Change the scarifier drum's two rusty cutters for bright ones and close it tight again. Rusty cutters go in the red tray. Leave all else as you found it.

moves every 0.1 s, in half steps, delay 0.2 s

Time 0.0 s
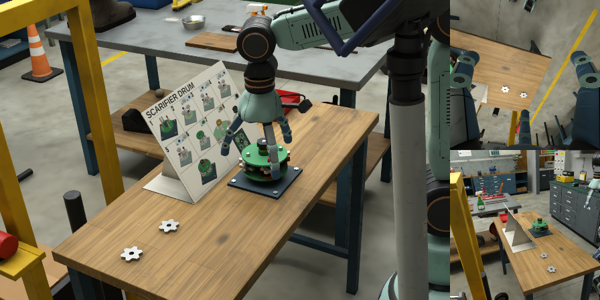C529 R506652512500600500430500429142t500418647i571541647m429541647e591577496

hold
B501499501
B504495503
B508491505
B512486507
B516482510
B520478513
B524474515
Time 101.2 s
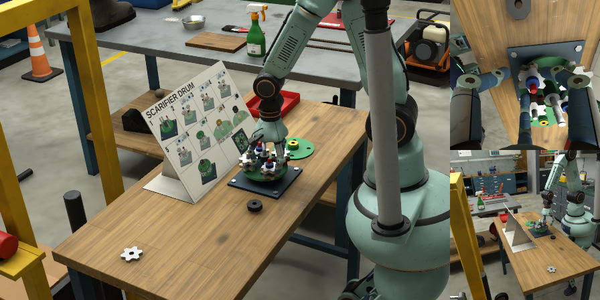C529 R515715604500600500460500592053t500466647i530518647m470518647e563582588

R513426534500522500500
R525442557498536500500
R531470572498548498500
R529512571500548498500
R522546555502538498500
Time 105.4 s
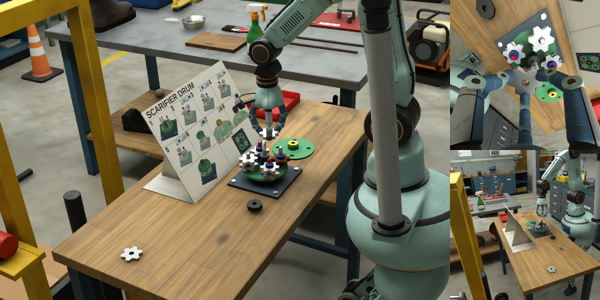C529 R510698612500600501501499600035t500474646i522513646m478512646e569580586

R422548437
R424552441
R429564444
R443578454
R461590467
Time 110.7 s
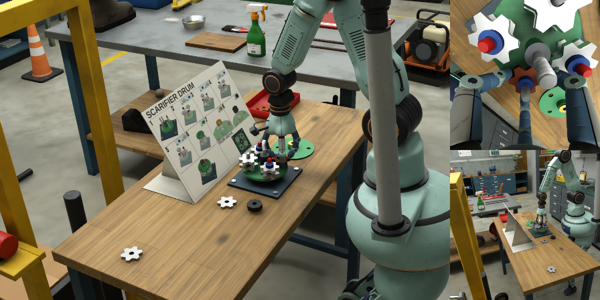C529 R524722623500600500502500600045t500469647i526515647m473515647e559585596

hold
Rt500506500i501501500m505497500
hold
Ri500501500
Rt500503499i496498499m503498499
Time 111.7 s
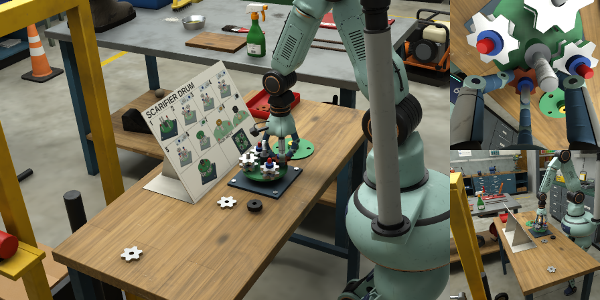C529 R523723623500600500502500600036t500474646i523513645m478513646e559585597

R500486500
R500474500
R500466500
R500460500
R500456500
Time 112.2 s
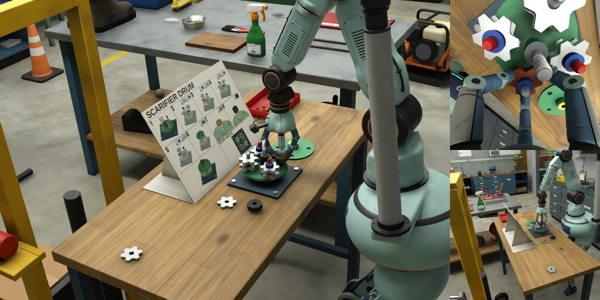C529 R523718623500600500502500600036t500474646i523513645m478513646e563583594

R500454500
R500452502t500511496i487493495m513492494
R501450510t500512495i485492493m515491493
R503458532t500514495i483491493m517490492
R504472556
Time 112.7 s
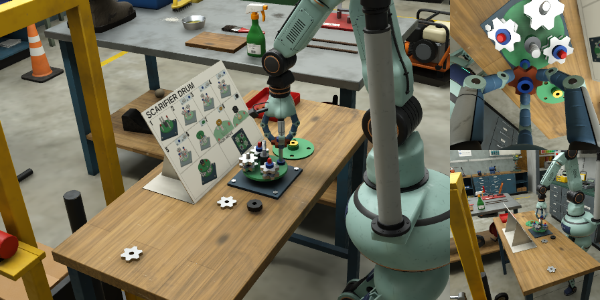C529 R524705624500600500502500600035t500474646i523513645m478513646e572580588

R506490580
R508506596
R509512602502500500500
R509514604
R510514606
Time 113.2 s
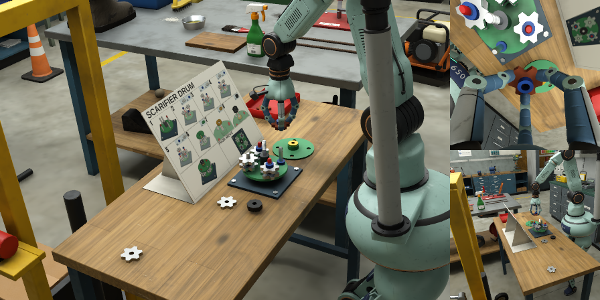C529 R525703645500600499502501600035t500475646i523513646m478513646e567582596

R510514606
R510512606
R510512608
R510514606
R508514606
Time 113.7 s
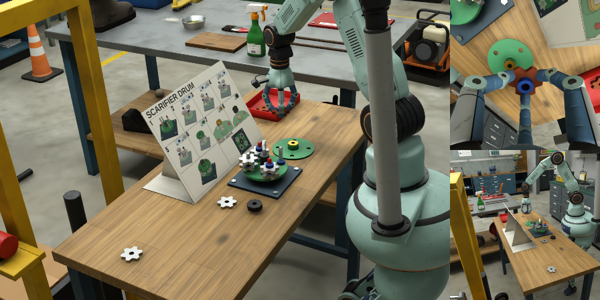C529 R527706671500600500502500600035t500475646i522513646m478513646e562589610

R508514608
R510514606
R510514606
R510512606
R507512604
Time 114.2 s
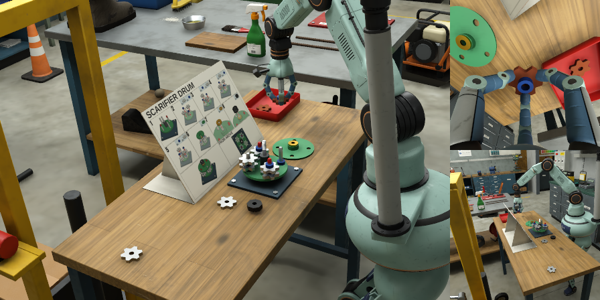C529 R530710703500600500502500600035t500475646i522513646m478513646e558604633

R507514604
R509514602
R508514596
R506524582
R504534564
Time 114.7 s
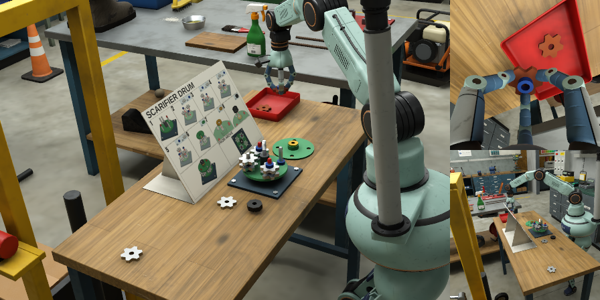C529 R532714731500600500502500600035t500475646i522513646m478513646e559627652

R504538538
R502534516
R501520504
Ri483490492m516489492
R498500500
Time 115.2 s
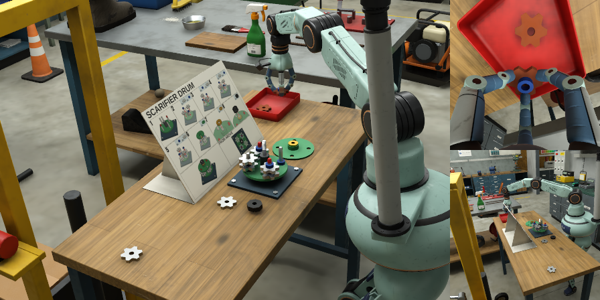C529 R533722740500600500502500600035t500475646i522513646m478513646e559642659

hold
hold
R500510500
R498522500
R498528500498500502500
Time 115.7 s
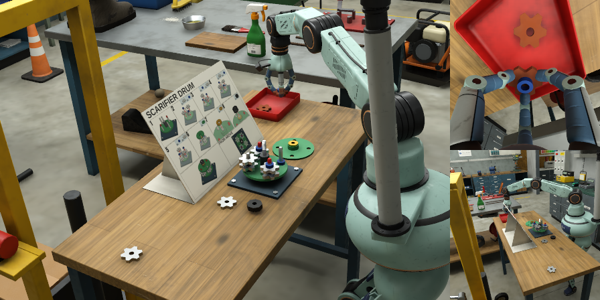C529 R532723740500600501502499600035t500475646i522513645m478512646e559642659

R498526500
R500532500500500500500
R500538498
R500530500
R500520500
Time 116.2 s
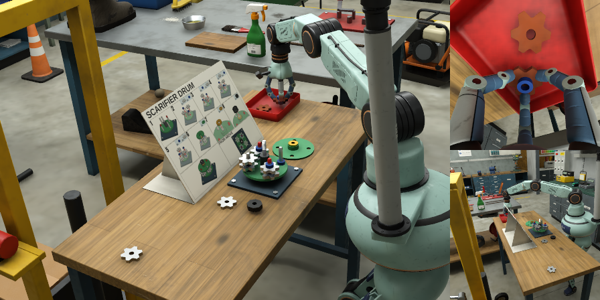C529 R532732740499600500502500600035t500475646i522513645m478512646e559647660

R500510500
hold
hold
Rt500507498i492495497m508495497
Rt500501500i499500500m501500500
Rt500498500i502501500m498501500
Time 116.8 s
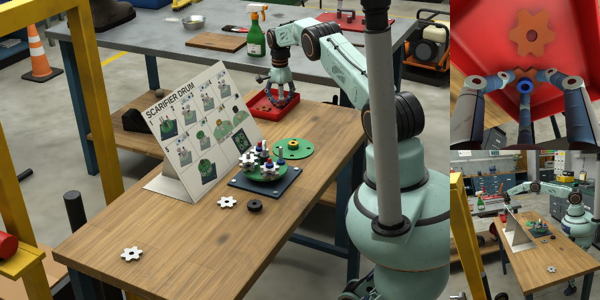C529 R532734740499600500502500600035t500475646i522513645m478512646e559648661

Rt500497500i502501500m497501500
hold
hold
R500498500500498500500t500498500
R500486500500496500500
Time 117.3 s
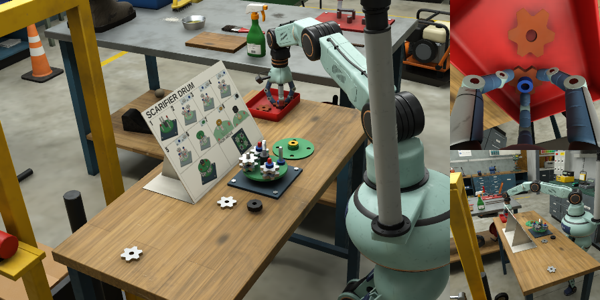C529 R532734740499600500502500600040t500472646i524514646m476514646e559648661

R500474500500478500500
R500468500500446500500
R500472500500432500500t500499500i501500500m499501500
R500476500500440500500m499501501
R500484500500460500500
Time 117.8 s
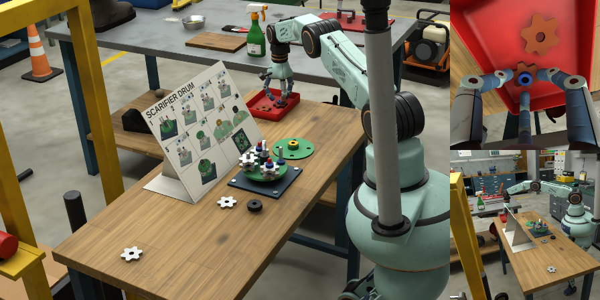C529 R532728740500600500470500595042t500471646i525515646m475514646e559645660

R500494500500482500500i501501501
hold
hold
R500510500t500504501i496498500m504498500
R500520502
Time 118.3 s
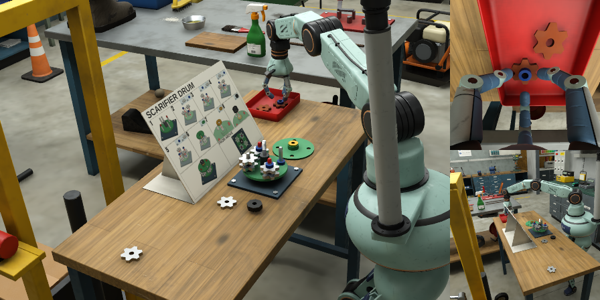C529 R532726740500600500453500588044t500470646i526515647m474515647e559644660

R500524502t500504500
R500520500t500504498i494496498m506497498
R500514500t500501500i499499500m501500500
R500512500
R500508500m498501501
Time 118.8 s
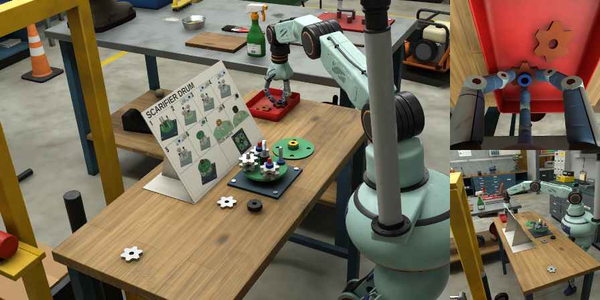C529 R532731740500600500453500588031t500476646i520512646m480512646e559647661

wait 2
Rt500510500i492495500m508495500
Rt500504499i495497499m504497499
Rt500509497i490494496m510494496
Rt500511495i486492493m514492493
hold
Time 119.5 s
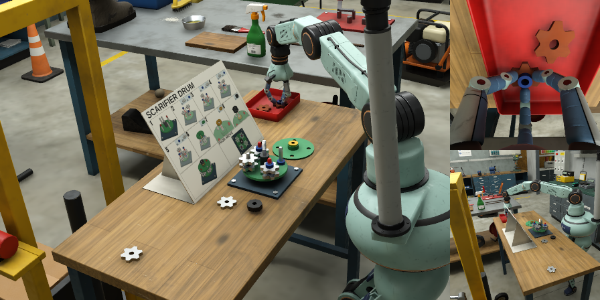C529 R532732740500600500453500588022t500481646i516509646m484510646e559647661

hold
R500498502
R500488502
R500466500
R499442496
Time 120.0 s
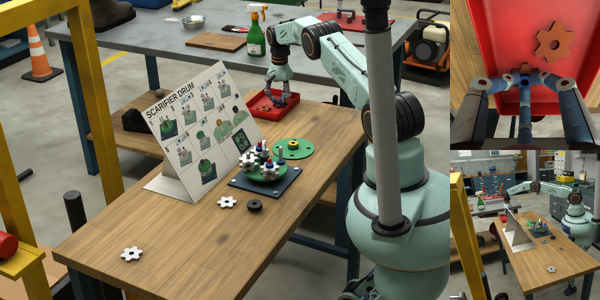C529 R532732740500600500453500588018t500483645i514508645m486508645e559647661

R495424482
R490418459500502500500
R482428434500504500500
R477452412500506500500
R473476399498508498500
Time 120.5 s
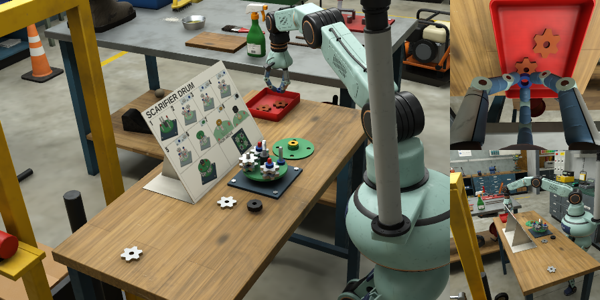C529 R531714735499600501454499589018t500483645i514509645m486508645e558628653

R472490395498508498500
R472496395498508500500
R472498395498508500500
R472498395498508500500
R472498395498508500500
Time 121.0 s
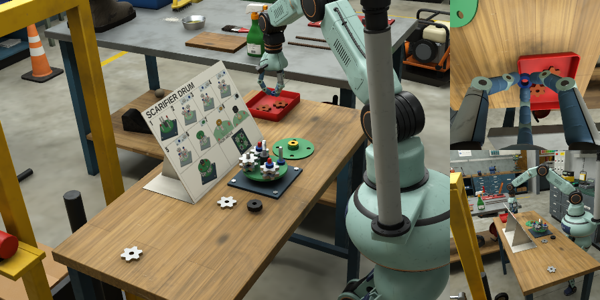C529 R524710707499600501460499592018t500483645i514509645m486508645e556606634

R472496393498508500500
R472496395498506498500
R470498395498506498500
R468498396498508500500
R467498398498508500500
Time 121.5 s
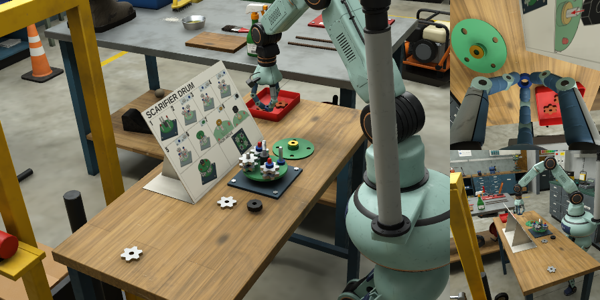C529 R516709678500600501467499594018t500483645i514509645m486508645e555595617

R462498396498508500500
R461498399498508500500
R457496399498508500500
R455496402498508500500
R453498402498508500500
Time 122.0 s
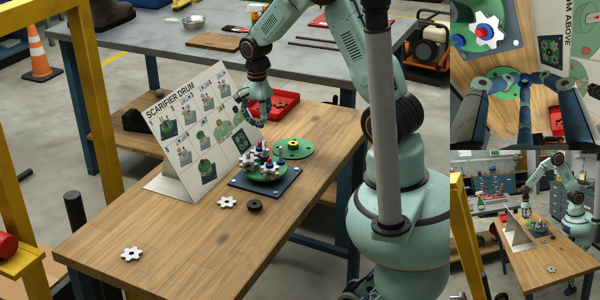C529 R508709653500600501473499596018t500483645i514509645m486508645e555590606

R449498402498508500500
R447498405500506500500
R443498405498508500500
R442498410498508500500
R440498410498508500500
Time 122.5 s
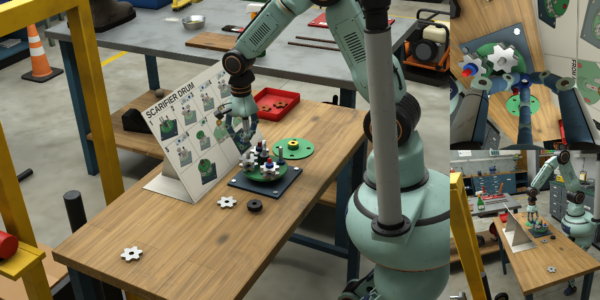C529 R494708623500600501481499598018t500483645i514509645m486508645e552588594

R438498412498508502500
R434498413498508502500
R432498413498506500500
R428498414498506500500
R429500418500508500500
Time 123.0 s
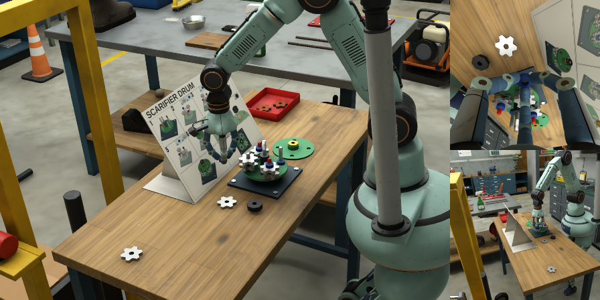C529 R477707598500600500488500599018t500483645i514509645m486508645e543591587

R427500418500508500500
R425498420498508502500
R424498422498508502500
R422498423498508502500
R423500420498508502500
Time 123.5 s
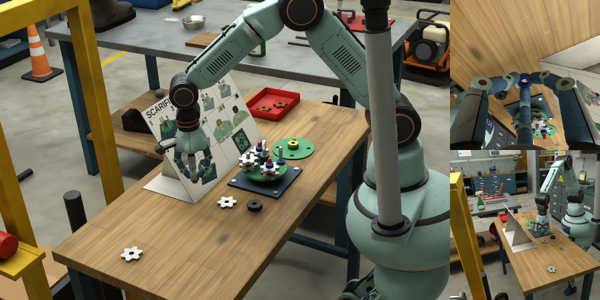C529 R458707576500600500496500600018t500483645i514509645m486508645e530600579

R426500422500508500500
R424498422500506500500i489492494
R424498422498506502500
R424506422498508502500
R426520422500508502500
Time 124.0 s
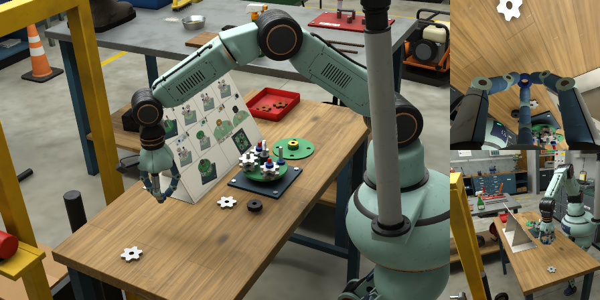C529 R437706554500600500503500600018t500483646i515508645m486508645e515615568

R438542434500506502500
R452564452
R472568474498502502500
R488556490
R496534499
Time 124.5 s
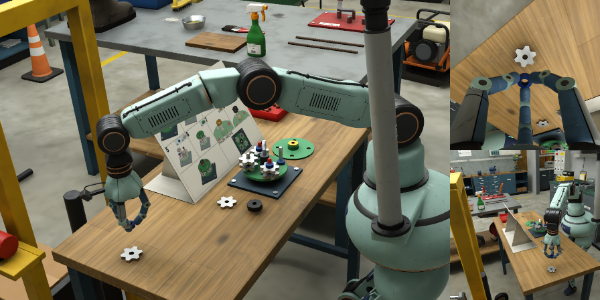C529 R422715538500600501508499600018t500482646i515508645m486508645e505637559

R498514500
Ri489493494m510493495
hold
hold
R501510506
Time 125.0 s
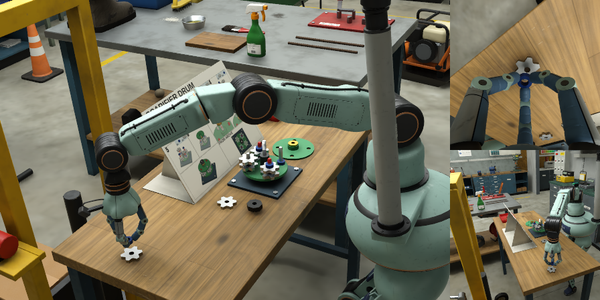C529 R420723536499600500508500600018t500482646i515508645m486508645e503642558

R501520510
R501524508
R501526504
R500528502
R500530500
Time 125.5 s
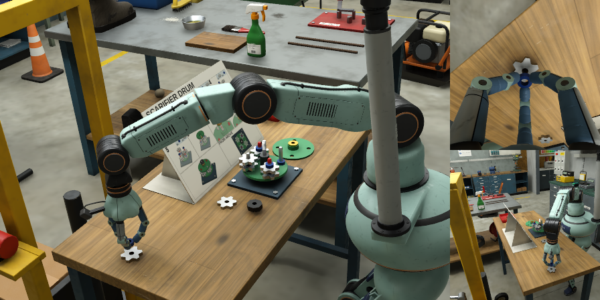C529 R421727538500600500508500600018t500482646i515508645m486508645e502643558

R500524500
R500518500
R500508500
hold
hold
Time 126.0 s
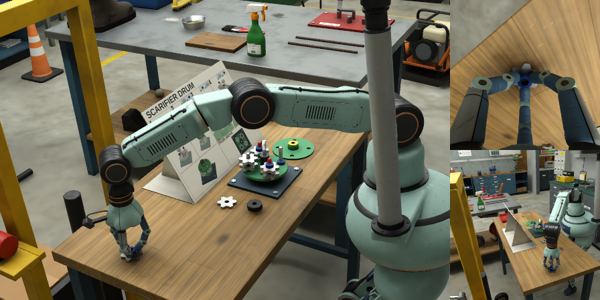C529 R421733538499600500508500600018t500483645i515508645m486508645e502646558

Rt500505498i494497497m506497497
Rt500499500i499500500m501500500
Rt500498500i502501500m498501500
Rt500496500i504502500m496502500
Rt500489500i510506500m490506500
Rt500486501i512507501m487507501
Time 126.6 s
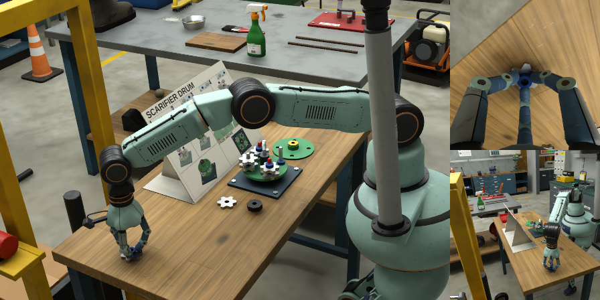C529 R421733538499600500508500600021t500481645i516509645m484509645e502646558

Rt500486501i513507501m487508501
Rt500489501i511506501m489506501
Rt500498501m494504501
Rt500503501i500500501m501500501
Rt500505500i496498500m504498500
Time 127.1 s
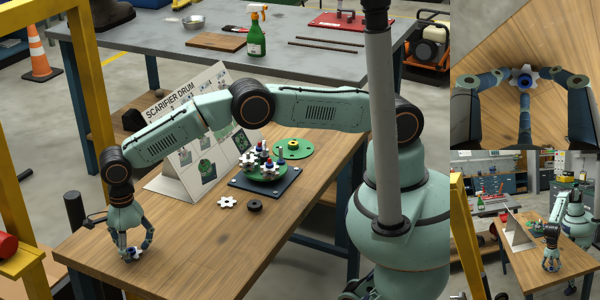C529 R421733538499600500508500600054t500464646i530517646m470517646e502646558

R500500500
hold
Rm501499500
R500494500502508500500
R500484500502522500500t500502499
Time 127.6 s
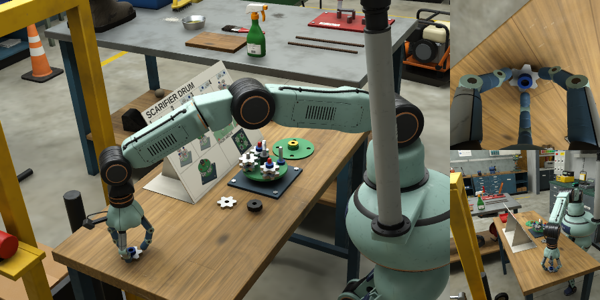C529 R421733538499600500508500600047t500468647i527516646m473516646e502646558

R500476500500544500500t500501500
R500474500500570500500
R500476500500578500500
R500480498500572500500
R500488498500550500500
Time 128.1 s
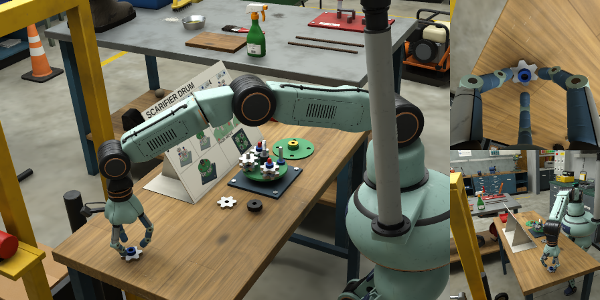C529 R421728538499600500553500585046t500469647i527516646m473515646e502643558

R500494500500522500500
hold
hold
hold
R500516500
R500530498500500498500
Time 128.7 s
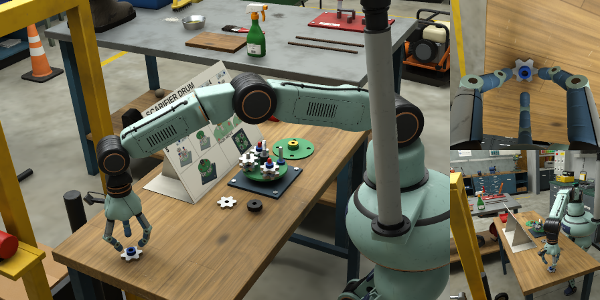C529 R421726538499600500571500571046t500469647i527516646m473515646e503642558

R500538498
R500538500
R500530500
R502520500
R502510500
